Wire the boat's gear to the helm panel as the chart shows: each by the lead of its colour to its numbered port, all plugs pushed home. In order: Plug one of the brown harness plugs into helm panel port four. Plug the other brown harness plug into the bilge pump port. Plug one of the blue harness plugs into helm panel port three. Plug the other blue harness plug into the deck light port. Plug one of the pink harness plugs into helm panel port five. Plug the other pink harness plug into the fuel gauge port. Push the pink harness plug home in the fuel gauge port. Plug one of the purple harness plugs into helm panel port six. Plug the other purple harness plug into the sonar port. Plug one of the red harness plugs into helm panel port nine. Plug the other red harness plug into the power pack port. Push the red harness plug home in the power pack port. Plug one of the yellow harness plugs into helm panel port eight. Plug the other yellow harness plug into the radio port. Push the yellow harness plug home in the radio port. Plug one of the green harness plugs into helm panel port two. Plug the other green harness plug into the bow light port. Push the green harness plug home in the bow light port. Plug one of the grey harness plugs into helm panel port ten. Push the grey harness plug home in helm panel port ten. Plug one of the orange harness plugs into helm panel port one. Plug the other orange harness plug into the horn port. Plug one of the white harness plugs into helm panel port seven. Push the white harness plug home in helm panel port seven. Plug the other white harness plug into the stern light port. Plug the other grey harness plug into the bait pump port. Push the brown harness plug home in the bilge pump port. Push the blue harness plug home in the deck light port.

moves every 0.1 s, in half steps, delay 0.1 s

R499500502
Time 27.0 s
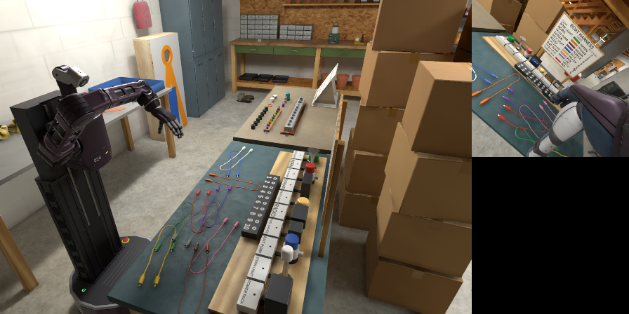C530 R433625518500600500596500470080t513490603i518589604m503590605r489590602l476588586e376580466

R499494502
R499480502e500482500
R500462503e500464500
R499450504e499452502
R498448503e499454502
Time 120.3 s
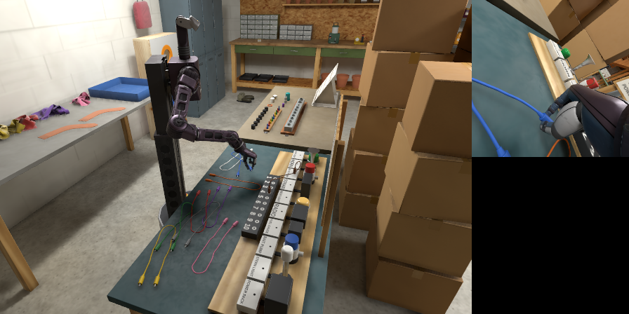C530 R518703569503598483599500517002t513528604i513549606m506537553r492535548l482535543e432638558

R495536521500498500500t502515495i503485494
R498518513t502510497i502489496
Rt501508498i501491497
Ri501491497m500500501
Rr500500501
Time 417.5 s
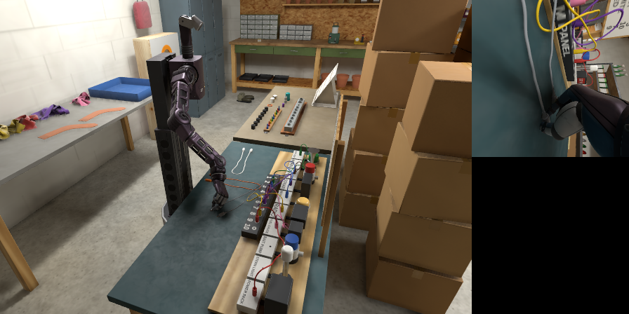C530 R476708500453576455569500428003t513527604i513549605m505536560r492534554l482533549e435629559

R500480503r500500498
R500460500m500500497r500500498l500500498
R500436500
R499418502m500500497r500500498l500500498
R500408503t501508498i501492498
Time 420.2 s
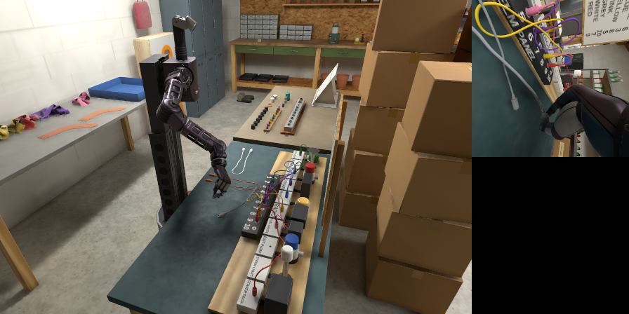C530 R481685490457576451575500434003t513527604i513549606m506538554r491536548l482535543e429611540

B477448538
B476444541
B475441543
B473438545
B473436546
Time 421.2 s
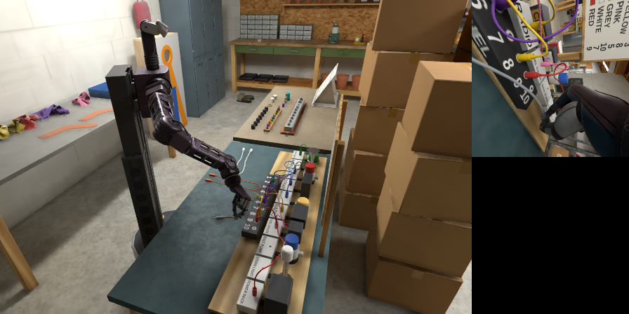C530 R504685458474576440591500459003t513527604i513549606m506538554r491536548l482535543e439611489

B478451536
B481455533
R499498504 B483461529
B485468523
B488475518
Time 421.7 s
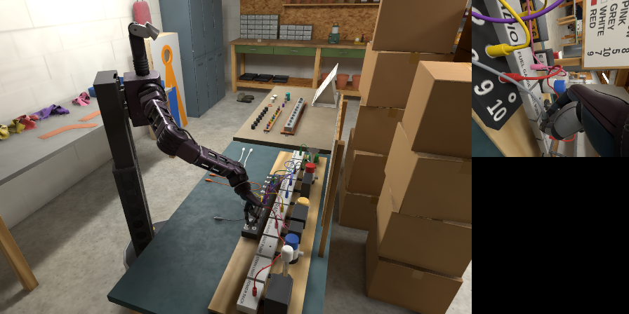C530 R515685448480576438595500470003t513527604i513549606m506538554r491536548l482535543e447611472

B492482513
B496491507
hold
hold
hold
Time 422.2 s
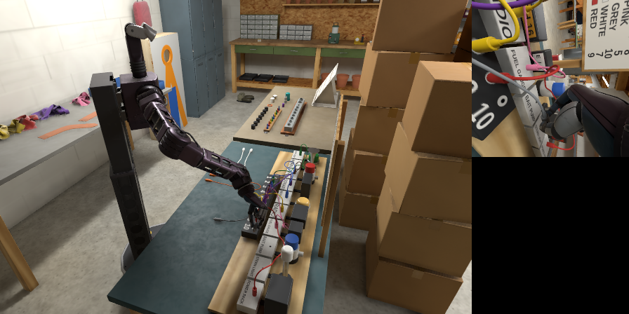C530 R517685446482576437596500472003t513527604i513549606m506538554r491536548l482535543e449611468

hold
hold
R499488502
R498472503
R499456502
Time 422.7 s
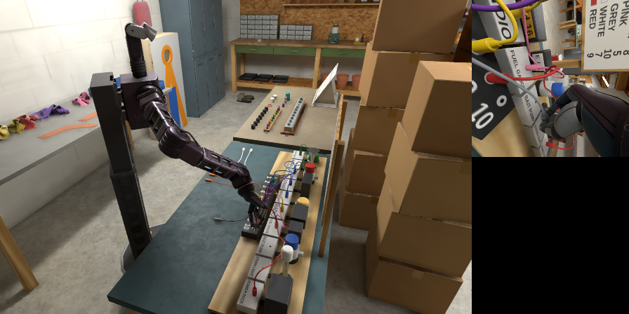C530 R517683446482576437596500472003t513527604i513549606m506538554r491536548l482535543e448609468

R499448502
R499442502
R499444502
R499464502
R499486502
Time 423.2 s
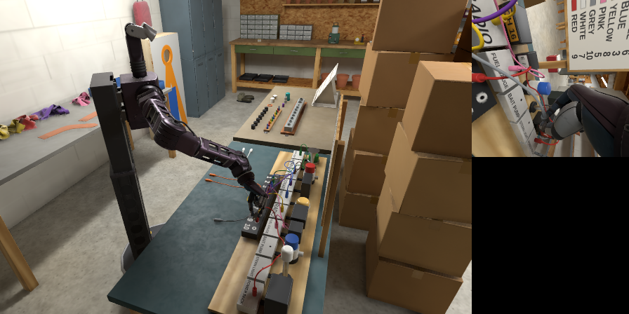C530 R517670446482576437596499472003t513527604i513549606m506538554r491536548l482535543e446601466

hold
hold
hold
hold
hold
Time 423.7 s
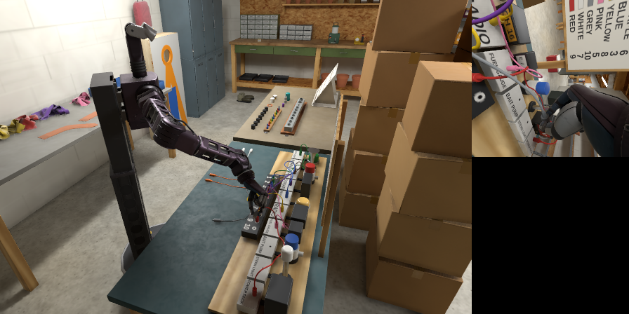C530 R517670446482576437596500472003t513527604i513549606m506538554r491536548l482535543e446601466

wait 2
R501498506
R507502515503500500500
R515508530507498497500
R524516552510498497500
R534520573515498496500
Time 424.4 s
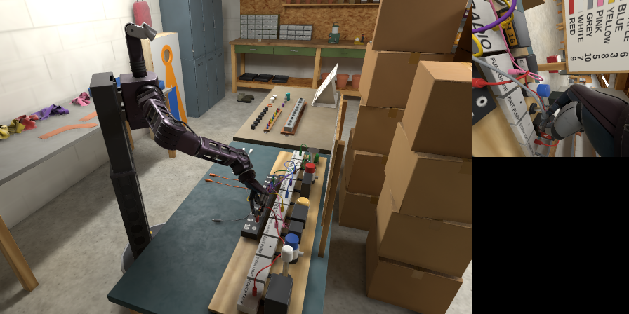C530 R519671450483578439596500473003t513527604i513549606m506538554r491536548l482535543e448604467

R539524594525500493500e520564520
R544528615535506488500e520580527
R542530633552516483500e519592536
R541518639573530473500e510584534
R526506612582544465500i501492497e489562519
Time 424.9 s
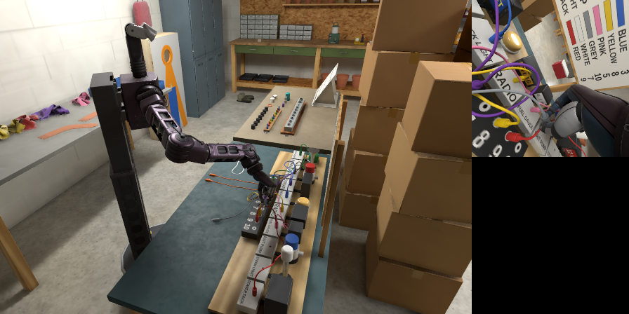C530 R531679478489594468594499466003t513527604i513549606m506538554r491536548l482535543e452624474

R510494566575550460500e468542500
R498488520559546461500e452530488
R492486494548542463500i502492497e443532487
R486486478540542465500e437540492
R481484462533542464500t501509498i502490497e431548497
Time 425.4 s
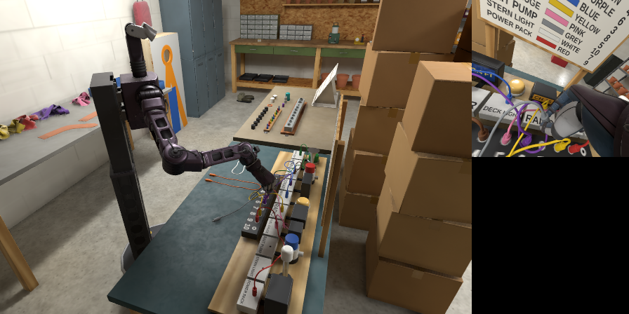C530 R533677490521595523572500431004t513527604i514548605m506538554r491536548l482535543e441634473

R474482447528544464500t501511497i501489496m500500499
R464482433524546463500t501513496i501487495
R456482420519546467500t502514495i502486494r500500499
R448482414515544469500t503516495i503485494m500500499e424540517
R447482416510540473500t503517494i503484493e432528516
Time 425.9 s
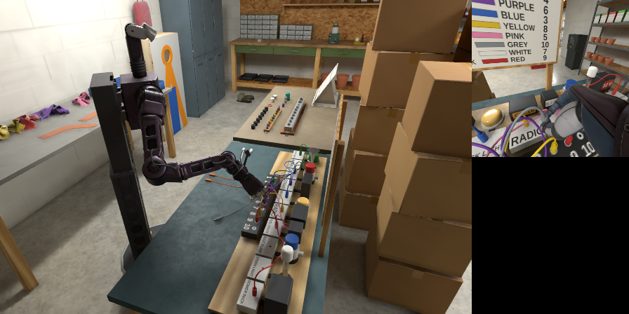C530 R526672474558577527541501409003t511527604i514548605m506538553r492536547l482535543e421646475

R449484427505534479500e445520515
R457488443502526484500e459516513
R472492463500518490500r500501500e474510509
R489496485
R497498498
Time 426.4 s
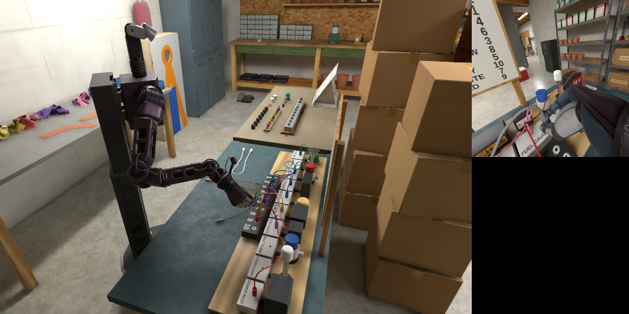C530 R515669458574566514518500402003t511527604i514548605m506538553r492536547l482535543e411649478

Rt503514496i502486495
R500498503500500500500t503509498i501491497l500500499
Rt503508498i501492498
Rm500500501l500500501
R500500503r500499501
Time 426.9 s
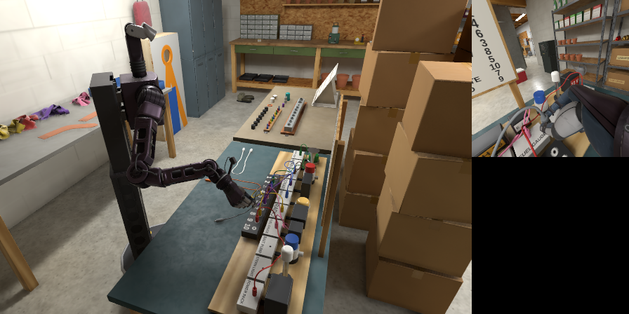C530 R515669458574566513518500402004t512526605i514548606m506538553r492537547l482535542e411649478

Rt501508498i501492497
hold
hold
hold
hold
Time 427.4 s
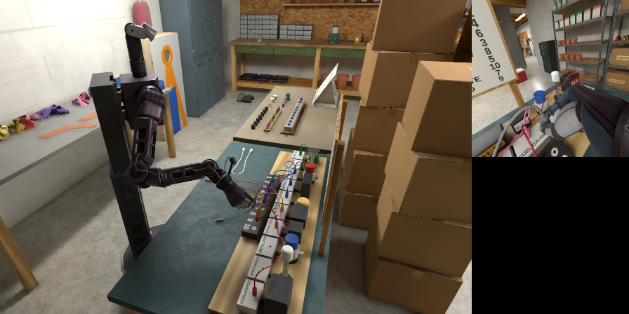C530 R515669458574566513518500402004t512526605i514548606m506538554r492536548l481535544e411649478

R500528503
R500558503
R502574504
R502574504e504526525
R500560503t501509498i501491497
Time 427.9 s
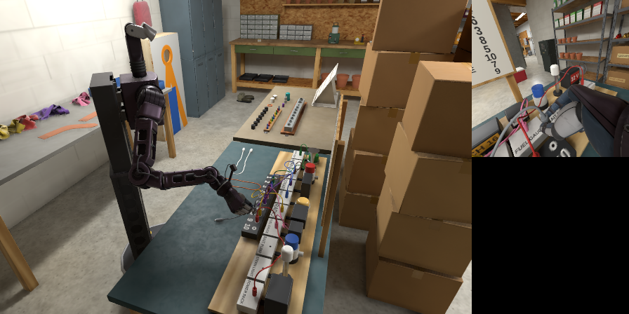C530 R516680458574566513518500402004t512526605i514548606m506538554r492536548l481535544e411654483

R499546502i501492497
R499526502
R500512503
hold
hold
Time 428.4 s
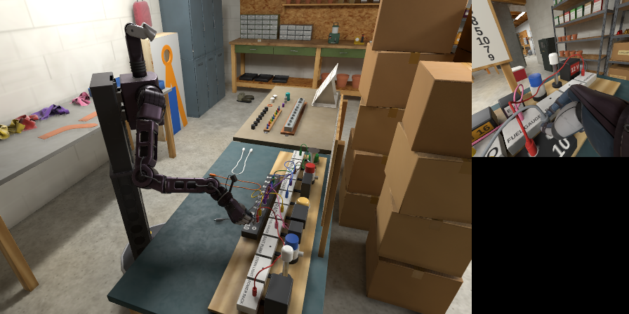C530 R516689458574566513518500402004t511526605i513548605m506538554r492536548l481535544e412657486

hold
R500502500504500498500
R500508500508500496500
R500512500512500494500
R500510500512500494500
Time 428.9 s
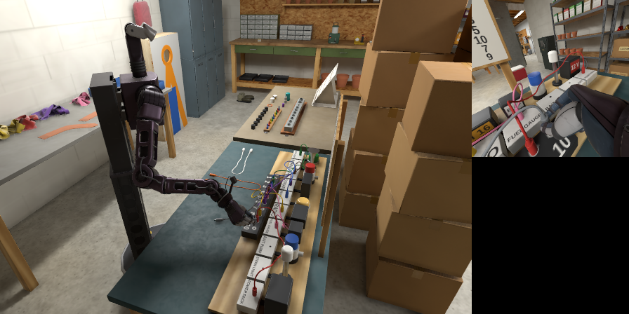C530 R516690458576563517518504402004t511526605i513548605m506538554r492536548l481535544e412657486

R500510500509500494500
R499512502
R499512502503500500500
R500510503
R502508501
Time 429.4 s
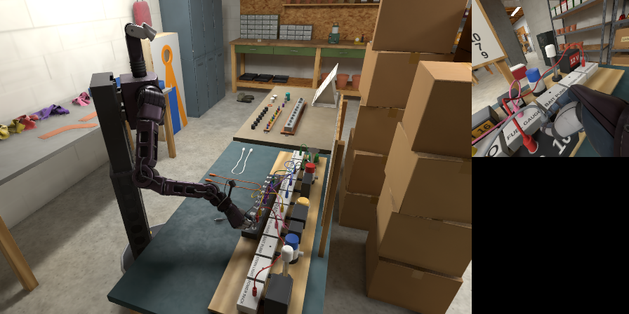C530 R516693458577560520518509402004t511526605i513548605m506538554r492536548l481535544e412658486

R500508503
R499506502
Rt501509497i501491497
Rt501511497i502490497l501500499
Rt501513496i502488496r500501499
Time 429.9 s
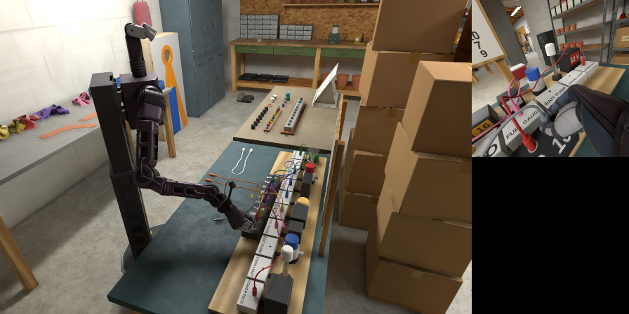C530 R516694458578560520518509402004t512526605i513548605m506538554r492536548l482535544e412658487

Rt501515495i502486494m500500499l500500499
R499506502t502517494i503484493
R499508502t502518494
hold
Rt500517494
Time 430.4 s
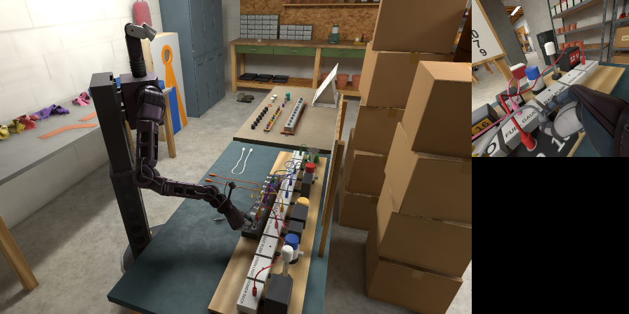C530 R516695458577560520518509402002t513526605i523545605m506538553r492536547l481535543e412658487

R501502498
Rt502517494
hold
Rt504518494i493487493
R501500498
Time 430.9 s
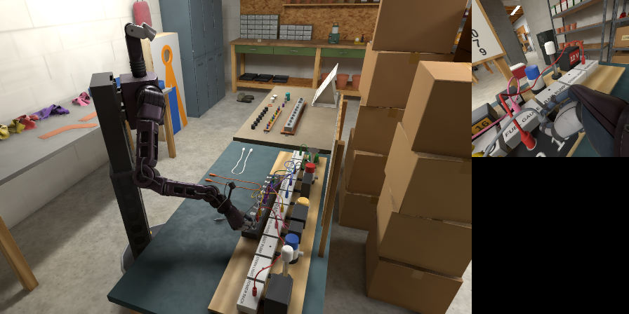C530 R516695458577560520518509402002t512526604i524544605m506538553r492536547l481535543e412658487

Rt505518494i493486493
hold
hold
Rt506518494i498485493
Ri499486494
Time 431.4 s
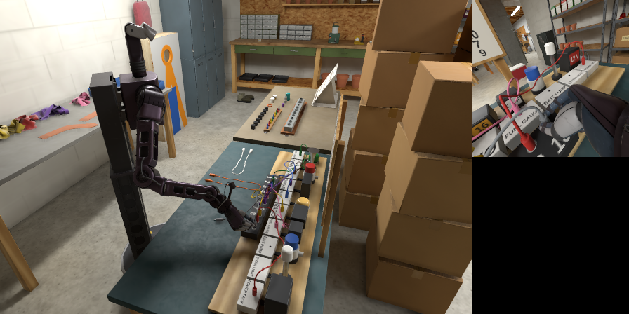C530 R516695458578560520518509402003t513526604i517546605m506538553r492536547l481535543e412658487

hold
R499504502
R498508503t505519493i502486494
R498510506
R498512506
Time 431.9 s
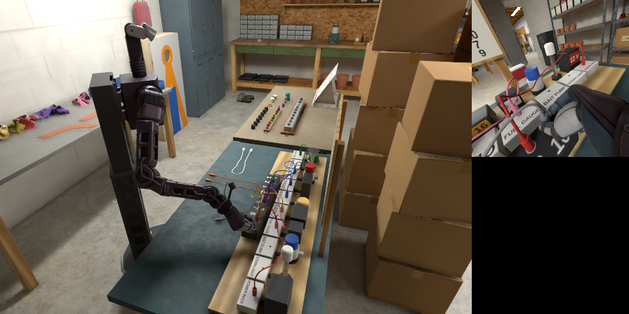C530 R516695457578560519518508402003t515527604i513548605m506538553r492536547l481535543e412658487

Rt503517494i503485494
hold
hold
R499502504t500508497i500492497
R498496506t499500500i499500500
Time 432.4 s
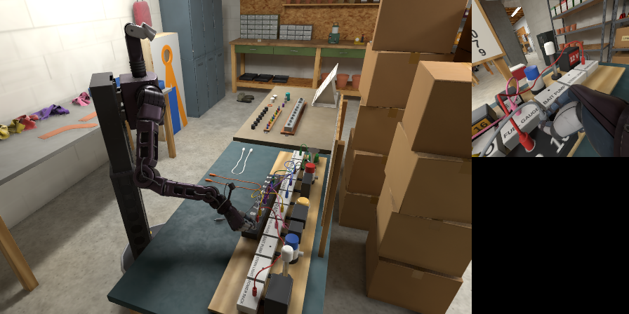C530 R515695458578560519518508402003t515527604i514549606m506538553r492536547l481535543e412658488

Rt500498500i499502500
R499498504t501496500i499504500
Rt500491500i499510499m500500502r500500501l500500501
Rt499493500i499510499m500497504r500498505l501498502
Rt498497500i500506500m500500504r500499503l501498504
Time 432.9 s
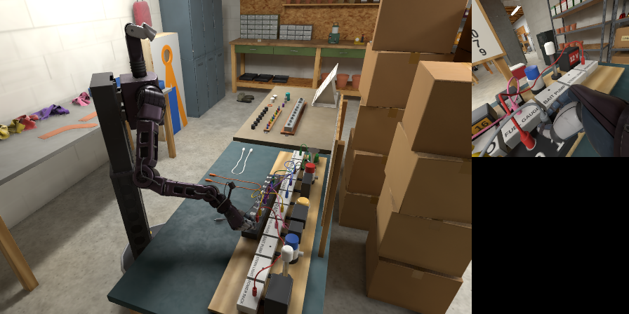C530 R515695458577560520518509402015t515519604i513558605m506537555r492536549l482534544e412658487

Rm500500505r500498505l500499503
R494494501m500500505r500499504l500500502
R488488499i500499500m500500505r500499504l500500501
R486488500t499500500l500500501
R487488498l500500501
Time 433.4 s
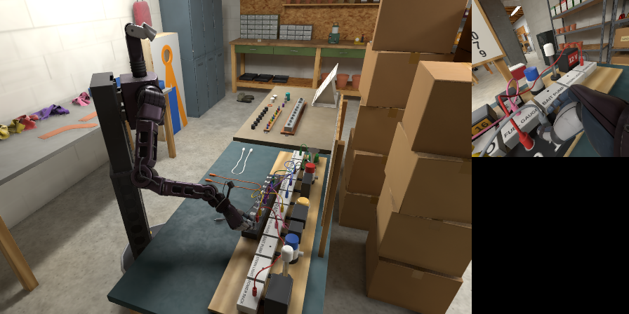C530 R513693458577560520518509402016t513519604i513559605m506537562r492534555l482533547e410658487

Rl500500501e491492491
Rl501500501
Rl501500502
hold
hold
R507502505496500499500
